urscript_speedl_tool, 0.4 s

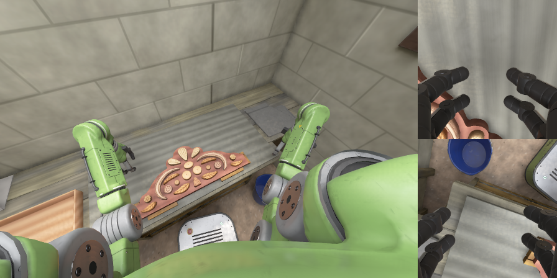R 376 620 357, 0 100 0, -65 0 -76, 83, tips 19 -49 147, 18 50 147, -18 50 146, -18 -49 147. L -382 621 275, 1 100 0, -36 0 93, 42, tips 19 29 147, 18 -29 147, -18 -29 146, -18 29 146. Base. Camera 740, 0 83 56, 100 0 0

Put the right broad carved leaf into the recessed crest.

speedl(in_tool([-0.002, -0.002, -0.001, 0.00, 0.00, 0.00]), a=5) # right
rq_move(86) # right
set_thumb([0.000, 0.000, 0.000]) # right
set_index([0.000, 0.000, 0.000]) # right
set_middle([0.000, 0.000, 0.000]) # right
set_ring([0.000, 0.000, 0.000]) # right
speedl(in_tool([0.037, 0.005, 0.001, 0.00, 0.00, 0.00]), a=5) # left
rq_move(171) # left
set_thumb([0.000, 0.000, 0.000]) # left
set_index([0.000, 0.000, 0.000]) # left
set_middle([0.000, 0.000, 0.000]) # left
set_ring([0.000, 0.000, 0.000]) # left
set_base([0.000, 0.000, 0.000])
